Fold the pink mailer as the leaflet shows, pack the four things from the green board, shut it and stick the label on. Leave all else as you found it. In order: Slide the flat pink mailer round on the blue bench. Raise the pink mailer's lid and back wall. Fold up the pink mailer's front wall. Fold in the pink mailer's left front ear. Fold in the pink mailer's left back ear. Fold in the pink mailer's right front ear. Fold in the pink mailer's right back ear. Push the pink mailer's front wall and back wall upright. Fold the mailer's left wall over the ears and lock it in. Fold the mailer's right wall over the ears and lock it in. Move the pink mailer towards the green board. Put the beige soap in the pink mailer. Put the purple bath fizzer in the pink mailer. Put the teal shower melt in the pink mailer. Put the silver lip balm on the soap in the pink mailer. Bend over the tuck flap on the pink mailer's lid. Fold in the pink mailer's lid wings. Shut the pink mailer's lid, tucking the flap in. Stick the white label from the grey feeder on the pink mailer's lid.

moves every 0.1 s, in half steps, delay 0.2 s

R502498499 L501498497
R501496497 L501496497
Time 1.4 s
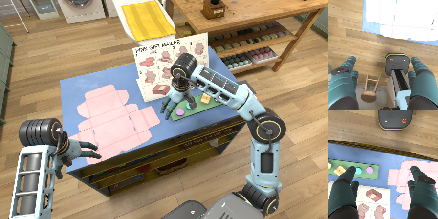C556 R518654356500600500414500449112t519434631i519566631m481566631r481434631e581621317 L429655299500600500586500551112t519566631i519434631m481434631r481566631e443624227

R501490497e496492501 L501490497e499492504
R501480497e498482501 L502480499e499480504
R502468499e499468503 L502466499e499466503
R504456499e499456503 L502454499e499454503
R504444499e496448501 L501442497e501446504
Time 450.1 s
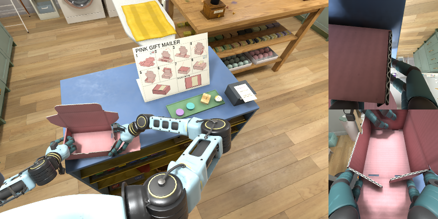C556 R443703338425565487482499598112t518433631i519584620m481563632r481443634e545633313 L391697334487562577402501483007t519512629i519489628m481488629r481509628e339654245

Rt500506502i500490506m500495502r500498500 Lt500502501m500498500
Rt500507502i500489506m500494502r501500500 Li500497501m500498501
Rt500506501i500491505m500496501r500498499 Lt500501500i500497501r500502501
Rt500504501i500493504m500497501r500497499 Lt500502500i500500501m500497501r500504501
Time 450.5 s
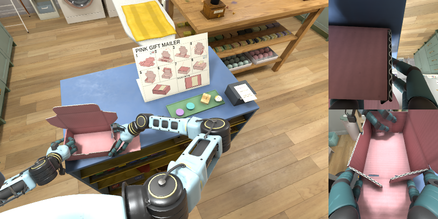C556 R443703338426565486481500598112t518434631i519584620m481564632r481443634e545633313 L391699334487563577401500483015t518515631i519484630m481486630r481513630e339654245

Rt500503501m500498500r500496498
Ri500494504m500499501
Rt500502501m500499500r500495498 Lt500508501i500494501m500492501r500508501
Rm501500500 L503500501i500492500
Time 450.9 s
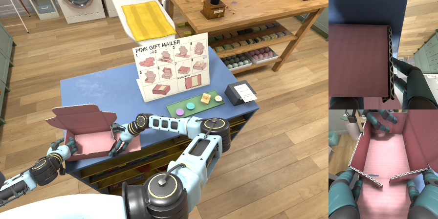C556 R443703338426566486481500598112t518434631i519584620m481563632r481442634e545633314 L391699334487563577401500483018t519516631i519482631m481484631r481516630e339654245

Rt500502501r500494499 L504498501t500506500i500492500
Rt500502501i500494503 L505494503503502501500i500494500m500497500r500503500
Rm500501500 L503488503504502501500
Rt500502501i500495503r500494498 L502482506507502502500i500498500
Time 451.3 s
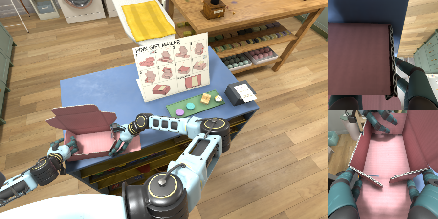C556 R443703338426566486481499598112t518434631i519584620m481563632r481442633e544633314 L392699334487563577401500483032t519523631i519475631m481477631r481523631e340655245

L500476506509500501500
L499472509513500502500i500501500
Rm500499500r500495499 L499474509513500502500i500502500
Rt500503501r500496499 L497482505i500503499
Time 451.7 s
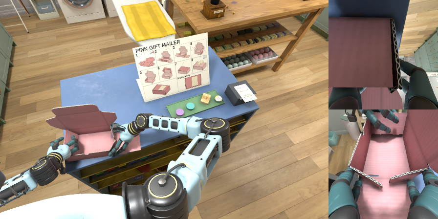C556 R443703338426566486480500598112t519433631i519584620m481564632r481442633e544633314 L392696335487560579401500484036t519524631i519472631m481476631r481524631e339654245

L499490503i500504499
Rm501499501r500495499 Li500505499
Rm501499501 Li500505499
Li500506499
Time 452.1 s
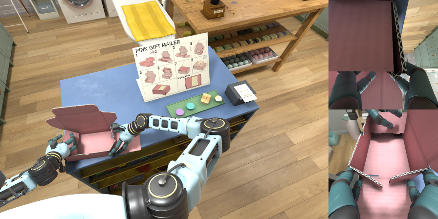C556 R443703338426566485480500598112t519433631i519584620m481564632r481442634e544633314 L392694336487556582401500484035t519524631i519472631m481476631r481524631e339654245

Rt500502501m501500500r500494498
Lt500490500i500499500r500491500
Rm500501500 Lt500485500i500510500
Rt500504502i500494504m501498501r500496499 Lt500486500i500507502
Rt499503501m501499500 Lt500486500
Rm501499500r500495498 Lt500484499r500499500
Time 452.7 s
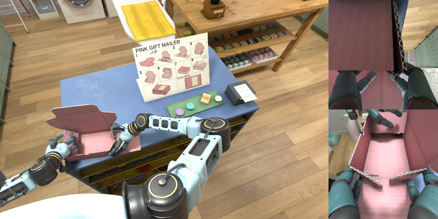C556 R443703338426566485480500598112t519433631i519584620m481564632r481442634e544633314 L392694336486556582401500484029t519518632i519473631m481476631r481519631e339654245

Rm501500500 Lt500482496
Ri500494503r500494498 Lt501477491
Lt501478488
Rt500503501m501498501r500496499 Lt501482490
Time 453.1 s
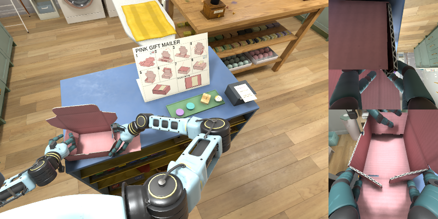C556 R444703338426566486481500598112t518433631i519584620m481564632r481442633e545633313 L391693336486556582401499484021t518512635i519474634m481476631r481515631e339654245

Ri500495503
Rt500504502r500498500
Rt500506502i500495503m501497501r501500500 Lt500505499
Ri500494504m501495502r501501501 Lt500507499
